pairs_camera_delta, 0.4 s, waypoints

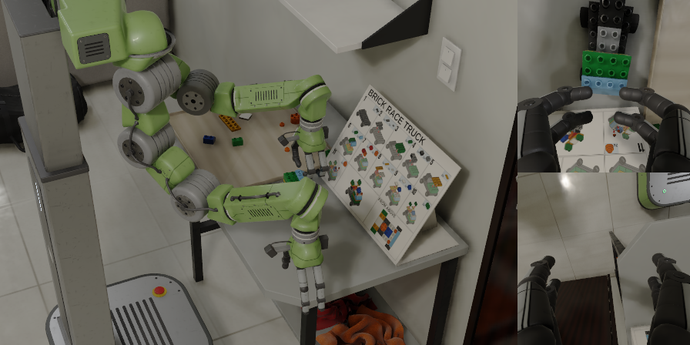R 101 256 1867, 0 79 61, -28 -59 76, 126, tips 18 -74 147, 18 74 147, -18 74 147, -18 -74 147. L 135 -3 2217, -1 79 61, -34 -58 74, 31, tips 19 25 130, 18 -21 131, -18 -22 131, -18 22 131. Base. Camera 1439, 0 -79 -61

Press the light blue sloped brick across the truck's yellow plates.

R: position x=+0 y=+0 z=+0 rotation rx=-0.1 ry=+0.0 rz=+0.0 | L: position x=-1 y=+3 z=+2 rotation rx=+0.1 ry=+1.3 rz=+1.3 grip=-9 thumb thumb_x=+0 thumb_y=-5 thumb_z=-2 index index_x=+0 index_y=+7 index_z=-3 middle middle_x=+0 middle_y=+7 middle_z=-3 ring ring_x=+0 ring_y=-7 ring_z=-3 | base forward=+0 left=+0 turn_left=+0.0
